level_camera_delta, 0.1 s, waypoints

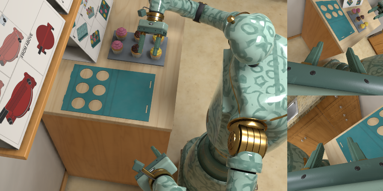R 41 1090 879, -21 54 -82, -88 27 40, 55. L 31 1023 408, -28 60 75, 77 -33 55, 56. Base. Camera 1326, 2 85 53, 100 -2 0

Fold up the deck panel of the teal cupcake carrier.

R477523491507516495485 L474514534518484459484 B500500500
